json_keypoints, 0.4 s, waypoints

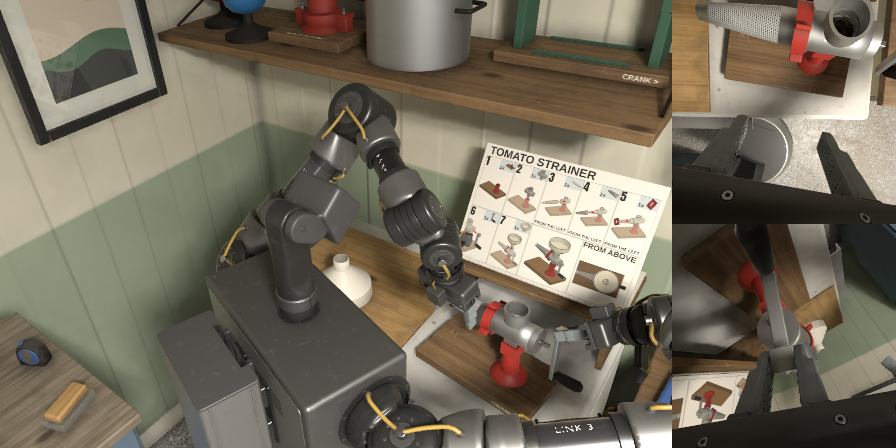R 546 -165 229, -18 75 -64, -97 -3 24, 22. L 375 -26 280, 27 3 -96, 14 -99 0, 70. Base. Camera -235 -622 1076, 42 71 -56, 84 -54 -6
{"right": {"points": [567.7, -255.4, 305.2, 566.0, -164.8, 223.9, 525.5, -166.2, 233.9]}, "left": {"points": [342.6, -30.4, 395.5, 380.7, -70.9, 280.0, 368.5, 18.3, 279.9]}, "base": [0.0, 0.0, 0.000]}

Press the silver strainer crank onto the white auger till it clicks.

{"right": {"points": [572.6, -279.6, 246.9, 561.7, -179.5, 181.0, 541.9, -183.0, 181.9]}, "left": {"points": [370.9, -32.7, 397.0, 410.8, -78.4, 284.1, 375.0, 3.6, 274.2]}}
